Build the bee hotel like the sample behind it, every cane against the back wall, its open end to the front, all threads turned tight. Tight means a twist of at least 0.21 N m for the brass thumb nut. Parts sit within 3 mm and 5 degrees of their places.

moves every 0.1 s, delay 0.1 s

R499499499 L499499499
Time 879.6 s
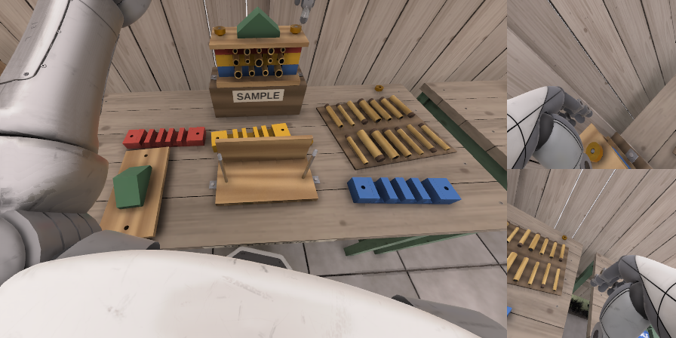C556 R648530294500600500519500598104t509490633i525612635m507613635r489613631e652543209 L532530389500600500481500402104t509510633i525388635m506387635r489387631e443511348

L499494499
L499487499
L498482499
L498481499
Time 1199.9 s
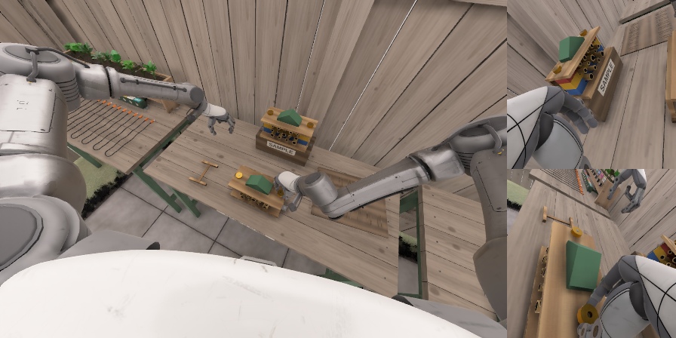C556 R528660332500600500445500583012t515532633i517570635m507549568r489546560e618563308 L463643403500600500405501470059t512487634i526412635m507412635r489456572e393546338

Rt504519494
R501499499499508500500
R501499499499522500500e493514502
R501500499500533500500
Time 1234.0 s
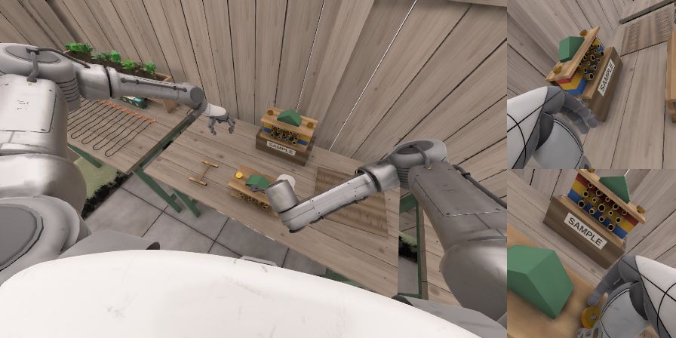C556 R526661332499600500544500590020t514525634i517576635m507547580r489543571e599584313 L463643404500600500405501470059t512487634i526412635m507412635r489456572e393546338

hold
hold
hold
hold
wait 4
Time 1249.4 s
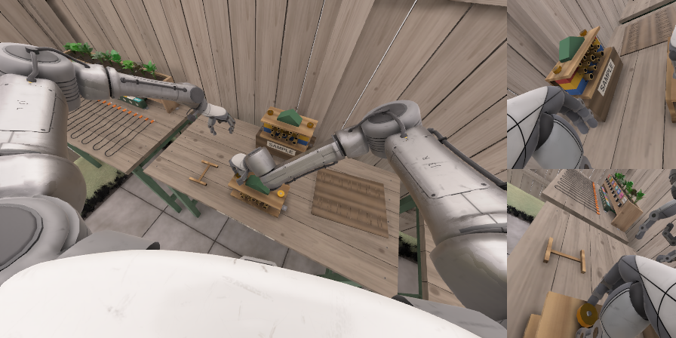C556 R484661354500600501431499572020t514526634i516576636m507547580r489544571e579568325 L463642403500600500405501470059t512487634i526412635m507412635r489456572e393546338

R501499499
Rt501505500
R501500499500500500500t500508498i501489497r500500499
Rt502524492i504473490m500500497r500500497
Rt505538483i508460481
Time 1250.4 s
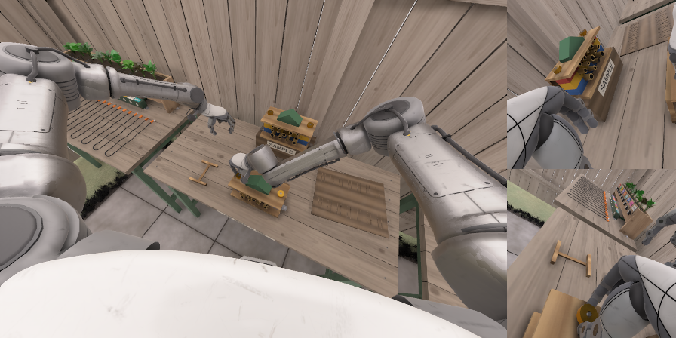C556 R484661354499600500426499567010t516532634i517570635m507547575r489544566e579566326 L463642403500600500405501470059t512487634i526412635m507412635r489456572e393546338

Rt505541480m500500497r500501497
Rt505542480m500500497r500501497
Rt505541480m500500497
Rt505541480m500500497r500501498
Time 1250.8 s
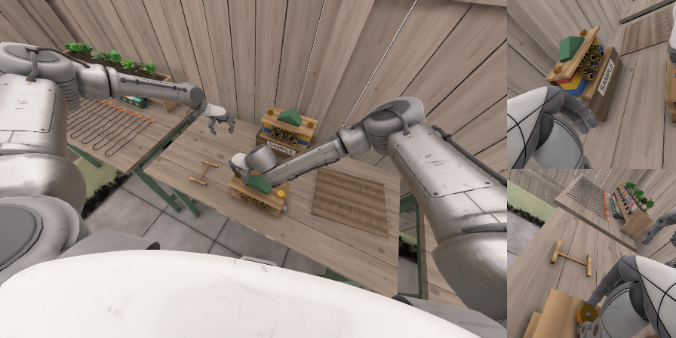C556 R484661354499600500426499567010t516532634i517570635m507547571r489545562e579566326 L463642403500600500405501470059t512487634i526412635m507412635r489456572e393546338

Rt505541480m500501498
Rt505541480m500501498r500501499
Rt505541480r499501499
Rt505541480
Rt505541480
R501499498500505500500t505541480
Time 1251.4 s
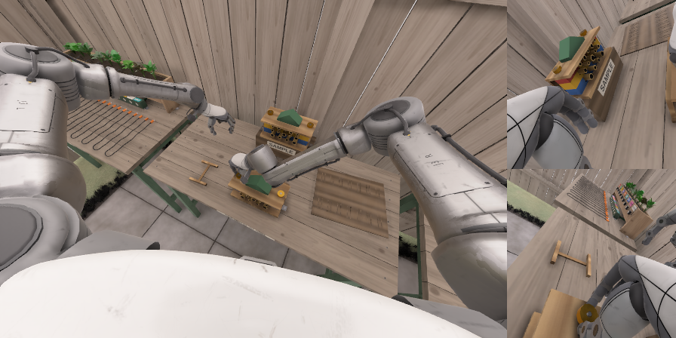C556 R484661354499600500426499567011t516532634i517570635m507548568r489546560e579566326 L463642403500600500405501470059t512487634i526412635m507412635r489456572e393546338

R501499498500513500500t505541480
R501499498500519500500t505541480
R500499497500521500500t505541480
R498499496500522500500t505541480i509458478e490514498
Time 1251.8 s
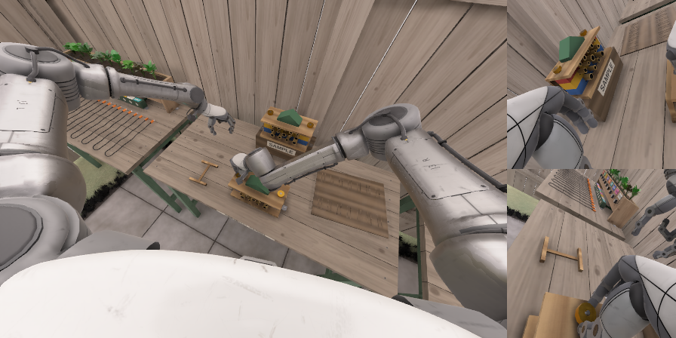C556 R484661354499600500439500580010t516533634i516569635m507548568r488546560e579570325 L463643403500600500405500470059t512487634i526412635m507412635r489456572e393546338

R498499496500522500500t505540480e488512499
R497499496500517500500t505540480
Rt505540480
R496499496500503500500t505540480
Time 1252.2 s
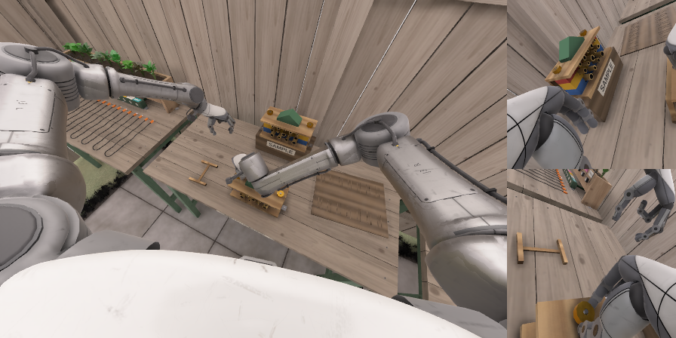C556 R485661354500600500461500592010t516533634i516569635m507548568r488546560e576574324 L463642403500600500405500470059t512487634i526412635m507412635r489456572e392546338

Rt505541480
Rt504541480
R500499499500500500500t504541480
Rt504541480
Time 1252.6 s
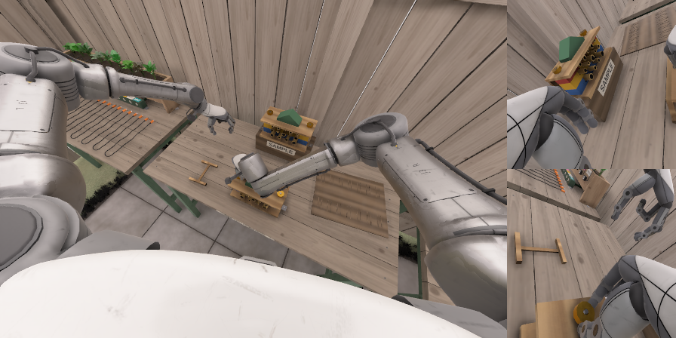C556 R485661354500600501462499592010t516533634i517569635m507548568r488546560e576575324 L463642403500600500405500470059t512487634i526412635m507412635r489456572e392546338

Rt504540480
Rt504541480
R501499499500500500500t504541480
Rt504541480
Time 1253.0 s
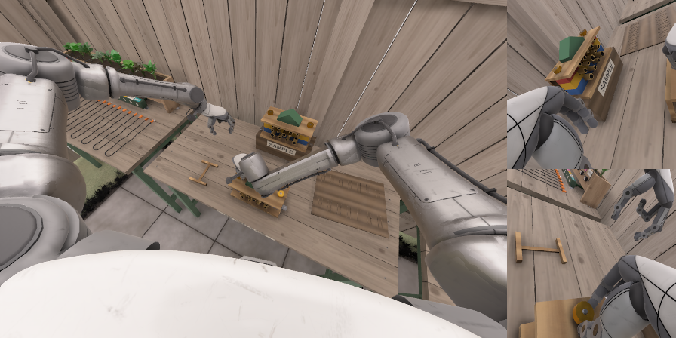C556 R485661355500600501461500592009t516533634i517568635m507548568r488546560e577574324 L463642403500600500405501470059t512487634i526412635m507412635r489456572e393546338

Rt504540480
Rt504537481i507465480
Rt504535482
Rt506529484i506472483
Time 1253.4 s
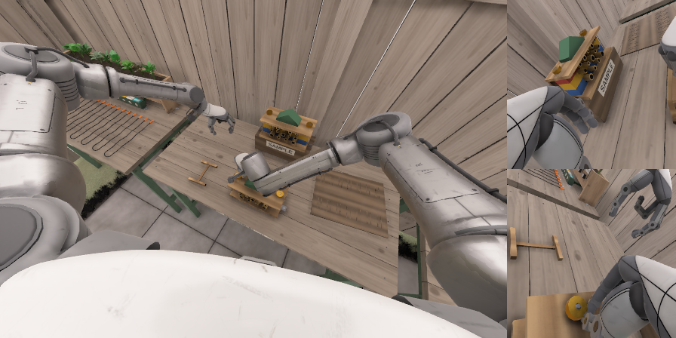C557 R487661356501600501462500592000t518545630i519555631m507548568r488546560e576574323 L462642403500600500405500470059t512487634i526412635m507412635r489456572e391546337

hold
Rt506528484i506473483
Rt503516491i503485491m500500502r501499503
Rt499493500i500507501m500499504r501497507
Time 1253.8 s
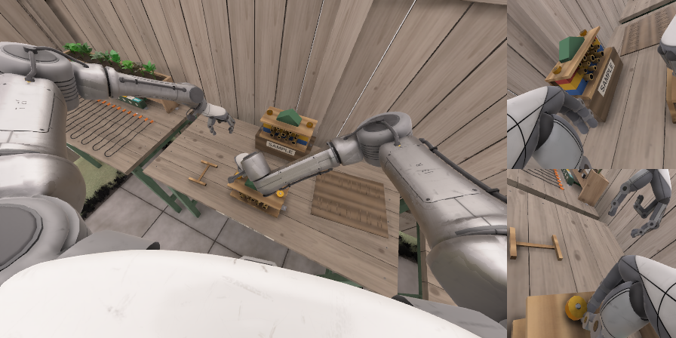C557 R487661356501600501462500593000t518545631i519555632m507548568r488546560e577574323 L462642403500600500405500470059t512487634i526412635m507412635r489456572e392545337

Rt496479502i498522504m500499508r500499508
Rt496477503i497524504r500499506
Rt497480503i497521503r500500505
Rt499492501i498512501m499500502
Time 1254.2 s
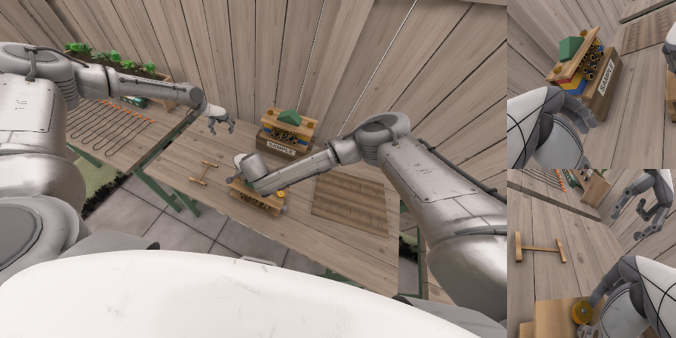C556 R485661355500600501461500592020t515526633i517576635m507547575r489544569e577574324 L463642403500600500405501470059t512487634i526412635m507412635r489456572e393545338

Rt500500501m499500505
Rt500504500i499501500
Ri500498500m500500502
Ri500495500m500500501
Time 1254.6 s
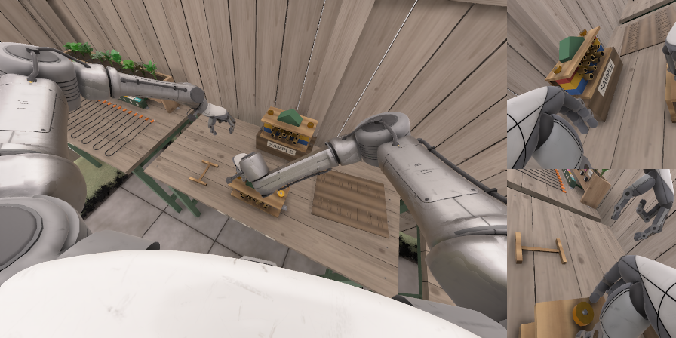C556 R486661355500600501461499592026t514523634i515584636m506547580r489544571e577574324 L463642403500600500405500470059t512487634i526412635m507412635r489456572e393546338

Rt500501500i500494499
Ri500493499
Ri500494499
Ri501495500
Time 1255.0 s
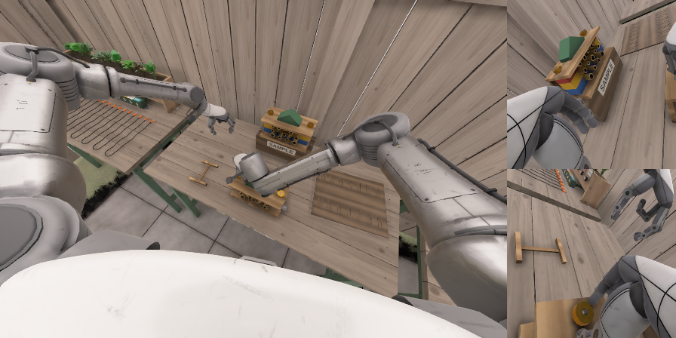C556 R486661355500600501461499592022t514525634i516578635m507547580r489544571e577574324 L463642403501600500405501470059t512487634i526412635m507412635r489456572e393546338

Rt500501501i501495500
hold
R499491497500501501500t500501500
R498480494i500499500
R510473488500499500500i500502500
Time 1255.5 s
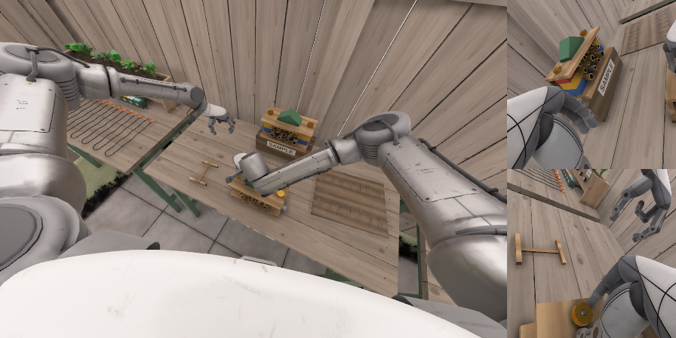C556 R485659354500600501462499593019t514526634i517574635m507547580r489544571e577574324 L463642403500600500405501470059t512487634i526412635m507412635r489456572e393546338

R527473481500495500500i500503500e531475499
R544479475499492500500e547476492
R555487471499490500500t500499500i500502500e557480484
R559492469499489500500e562483477
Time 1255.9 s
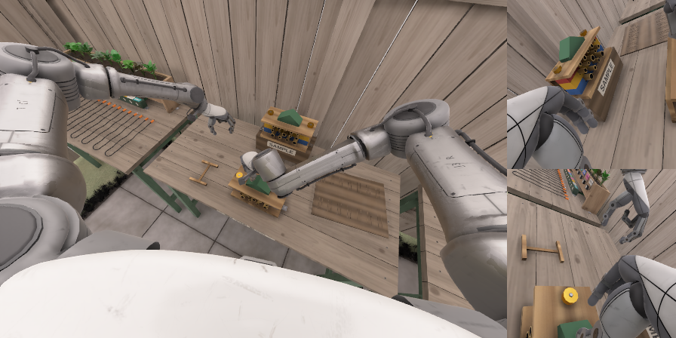C556 R498649347500600501455499589020t515526634i517577635m507547580r489544571e589566323 L463642403501600500405501470059t512487634i526412635m507412635r489456572e393546338

R560494469499488500500e561481472
R557498471499488499500i499501500e555484469
R553502474499489499500e549487467
R537512481499492499500e534499474
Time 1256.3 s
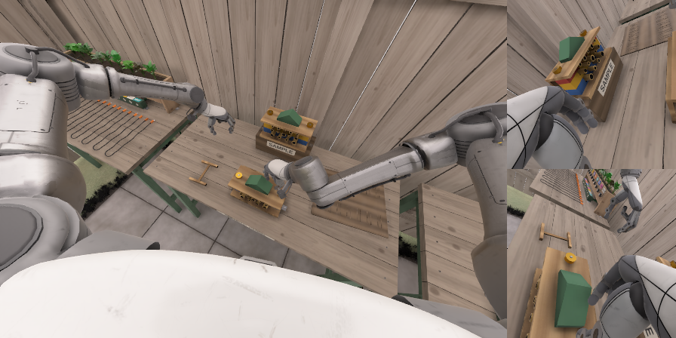C556 R521647335500600500441500581021t514525634i517578635m507547580r489544571e613559312 L463642403500600500405501470059t512487634i526412635m507412635r489456572e393546338

R519520490e514511486
R506517497e503510496
R501507500500499500500e500502500
hold
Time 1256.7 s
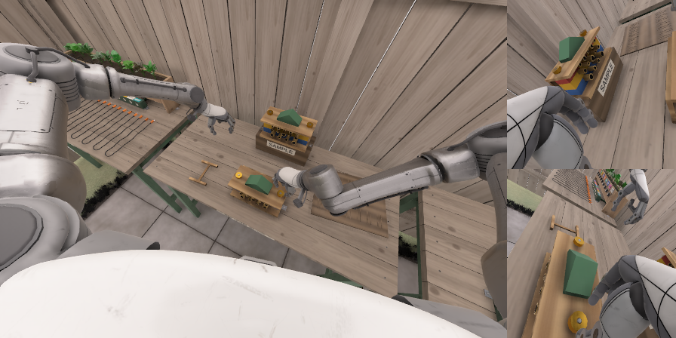C556 R528653332500600500437500578021t514525634i516578635m507547580r489544571e622562305 L463642404500600500405500470059t512487634i526412635m507412635r489456572e392546338

R500499498500500500500
hold
R501502498500498500500
R501505499500494500500
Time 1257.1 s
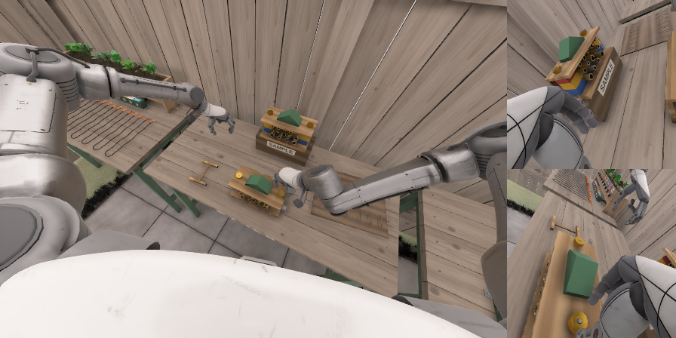C556 R528653332500600500436500577021t514525634i516578635m507547580r489544571e622561305 L463642403500600500405501470059t512487634i526412635m507412635r489456572e393546338

R501509498500491500500
R501511498500490500500
R501513498500493500500
R500513498500496501500
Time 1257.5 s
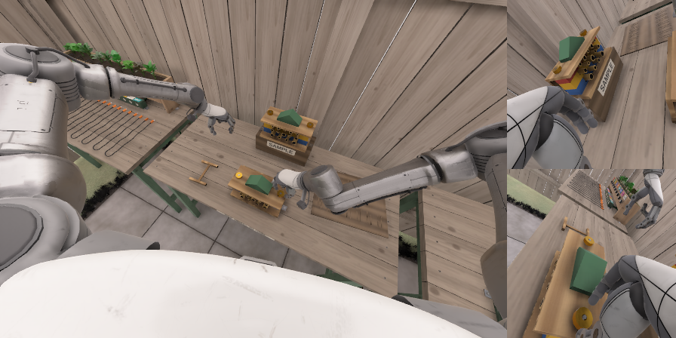C556 R528658332501600500427500569021t514525634i516578635m507547580r489544571e622562305 L463642404500600500405501470059t512487634i526412635m507412635r489456572e393546338

R500509498
hold
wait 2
Rt501504500i500497500
Ri500496500
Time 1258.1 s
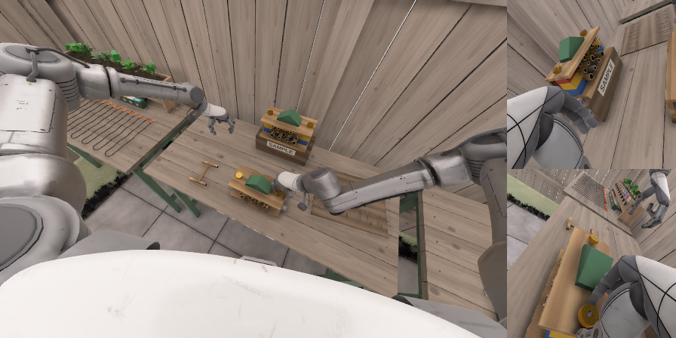C556 R528661331500600500426500567021t514525634i516578635m507547580r489544571e622565304 L463642404500600500405501470059t512487634i526412635m507412635r489456572e393546338

hold
Rt501503500i500496500
Ri500496500
Rt500503500i500496500
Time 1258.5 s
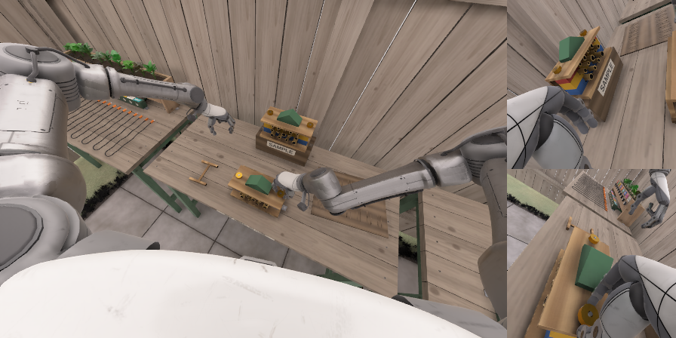C556 R528661331500600500426500567014t515530634i516574636m507547580r489544571e622565304 L463642404500600500405501470059t512487634i526412635m507412635r489456572e393546338

Ri500501500
R501500499t500500501i500501500
Rt502511497i502486496m500500499r500500499
Rt505527490i504469489m500500497r500500497
Rt505541480i508457479m500500496
Rt505540481i508458479r500500497
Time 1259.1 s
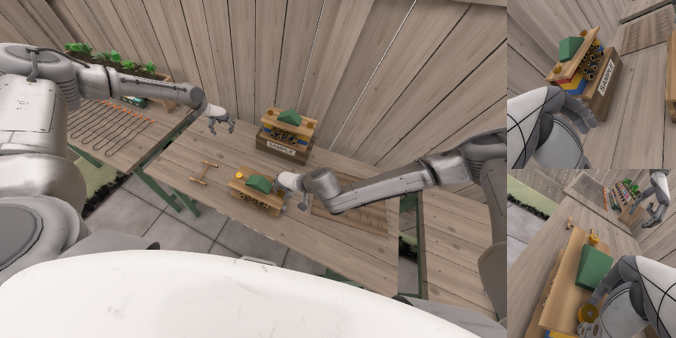C556 R528661331500600500426500567010t516533634i516571635m507547578r489544569e622565304 L463642403500600500405501470059t512487634i526412635m507412635r489456572e393546338

Rt505540480m500500497r500500497
Rt505540480m500500497r500500497
Rt505540481i508458479m500500497r500500497
Rt504539481m500500497r500501497
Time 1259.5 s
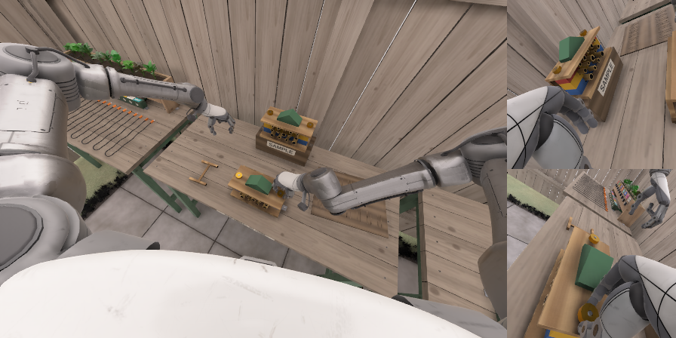C556 R528661331500600500426500567009t516534633i517571635m507547574r489544566e622565304 L463642403500600500405501470059t512487634i526412635m507412635r489456572e393546338

Rt505539481m500500497r500501497
Rt505539481m500500497r500501497
R500499499500504500500t505539481m500500497r500501497
R500499499500512500500t504539481m500501497
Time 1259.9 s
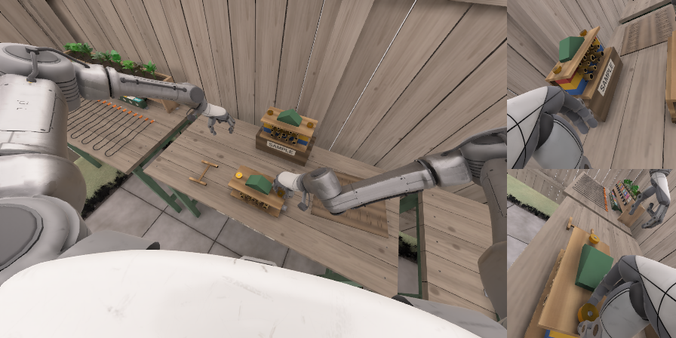C556 R528661331500600500426500567010t516533634i517571635m507547571r489545562e622565304 L463642403500600500405501470059t512487634i526412635m507412635r489456572e393546338

R500499499500518500500t505540481r500501499e497513499
R500499499500521499500t505540481
R500499499500522499500t505540481m500501499
R500499499500522500500t505540480
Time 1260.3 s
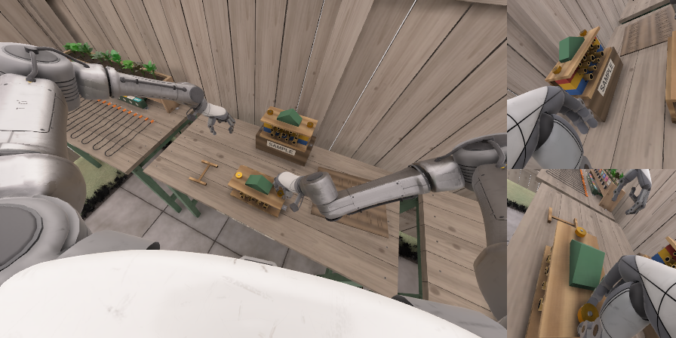C556 R528661331500600499444500583011t516533634i517571635m507548568r489546561e622569303 L463642404500600500405501470059t512487634i526412635m507412635r489456572e393546338

R500499498501518500500t504540480
R501499499501511500500t504540480
Rt504540480
Rt504539481
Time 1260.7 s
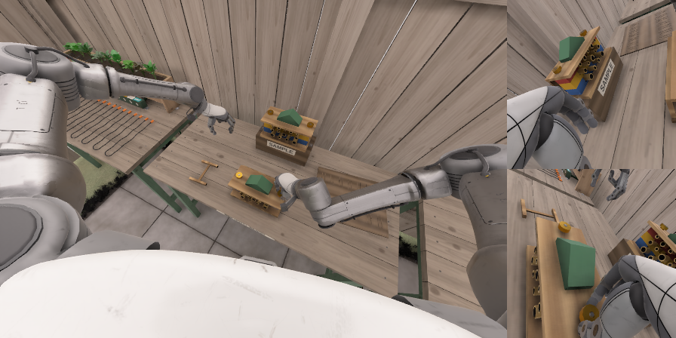C556 R528661331499600500462500593010t516534633i517571635m507549567r489546561e620576302 L463642404501600500405501470059t512487634i526412635m507412635r489456572e393546338

Rt504539481
R503499500500503499500t504539481
R503499500500511499500t504539481e493505503
R503499501500518499500t504539481
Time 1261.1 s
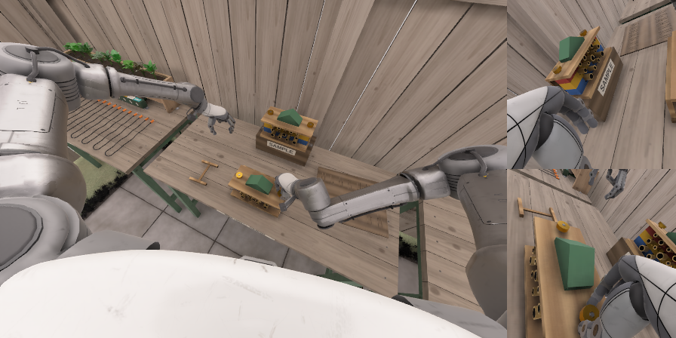C556 R528661331500600500466500594010t516534633i517571635m507549567r489546561e620577302 L463642404501600500405501470059t512487634i526412635m507412635r489456572e393546339

R503499500500521500500t504538481
R504499500501519499500t504539481e490514502
R505499500501511499500t504539481
Rt504538481
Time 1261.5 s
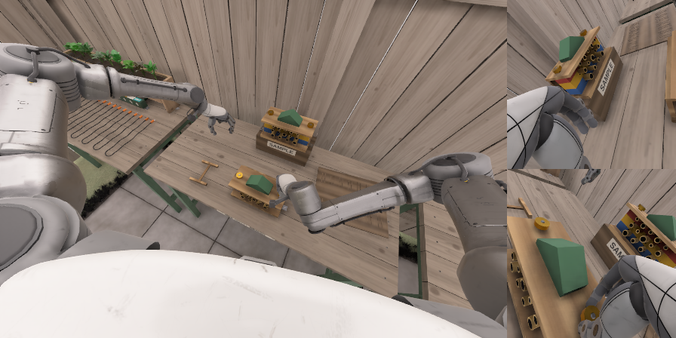C556 R527661331499600500490500600009t516534633i518570635m507549567r489546561e616583303 L463643404501600500405501470059t512487634i526412635m507412635r489456572e394546338

Rt504538481
Rt504538481
R502499499500500500500t504538481
Rt504538481
R502499499t504538482
Rt504538482
